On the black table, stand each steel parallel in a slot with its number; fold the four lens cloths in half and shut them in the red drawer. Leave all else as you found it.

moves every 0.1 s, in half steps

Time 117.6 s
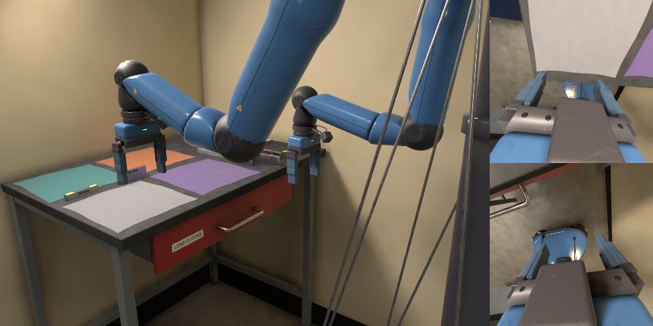C517 R542603539500600500570500571094e604556489 L439580483500600500570500571094e499545436

R500500500500500500460 L500500500500500500460
R500498498500500500460 L500500498500504500460
R501496496500500500460 L499500496500508500460
R502494492 L497502493500514500500
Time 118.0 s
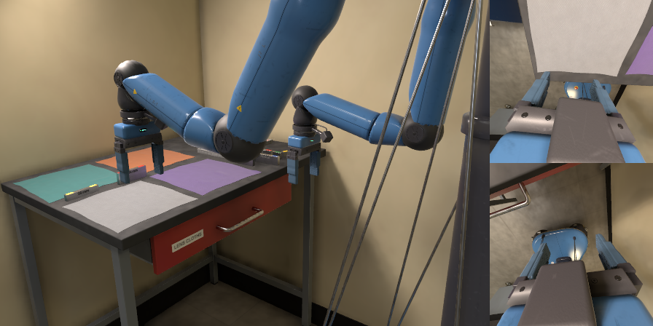C517 R542602538500600500570500571084e604556489 L439580482500600500573500568072e499545435

R502494490500500500460 L496504491500522500460
R504492489500500500460 L494504489500528500465
R504490489500500500468 L494504487500530500500
R503490486 L494506487500530500500
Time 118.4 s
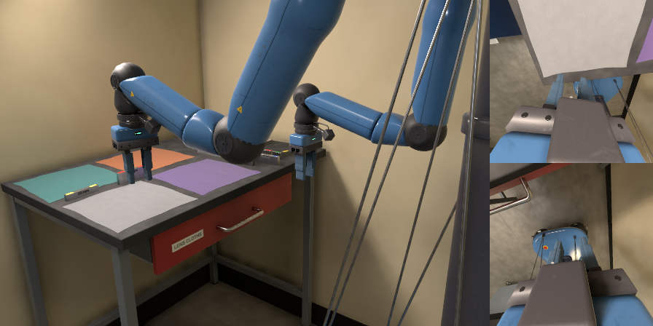C517 R543601536500600500570500571031e605557488 L438581480500600500586500551030e499545434

R503490486 L492506488500532500500
R503490486 L492504488500532500500
R503492486 L492504488500530500500
R503490486 L494504487500530500500
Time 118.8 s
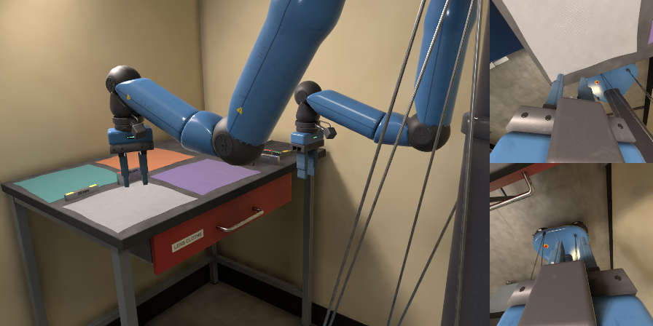C517 R544599533500600500570500571031e607557487 L436582477500600500596500528030e498546433

R505490487 L494504487500532500500
R505492487 L494504487500532500500
R503490486 L493506486500532500500
R502490488 L493506486500532502500
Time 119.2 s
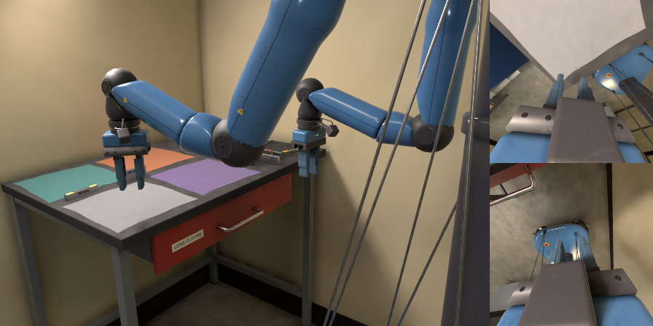C517 R544596530500600500570500571031e608557486 L434584474500600500600500503030e498546432

R502490488 L494504489500530502500
R503490486 L494504489500530500500
R505490487 L494506487500532500500
R505490487 L494506487500532500500
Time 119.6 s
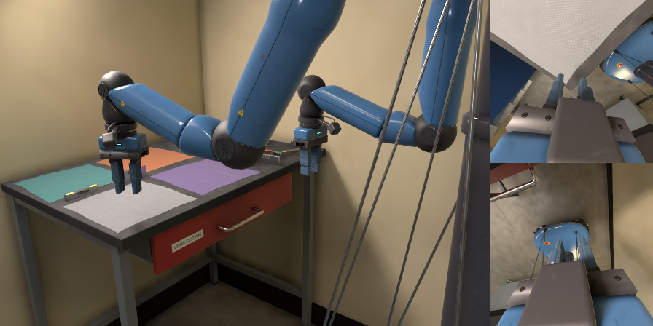C517 R545594527500600500570500571031e609557485 L433585471500600500598500479030e498546430

R503490486 L493504486500530500500
R503492486 L493504486500530500500
R503490486 L494506487500532500500
R503490486 L494506487500532500500
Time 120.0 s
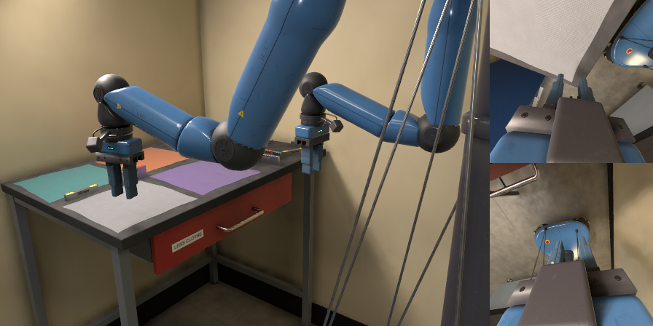C517 R546592524500600500570500571031e611557484 L431586468500600500590500456030e498547429

R503490486 L494504489500530500500
R502492488 L494504489500530500500
R504492489 L494504489500526500500
R504494491 L496504491500520500500
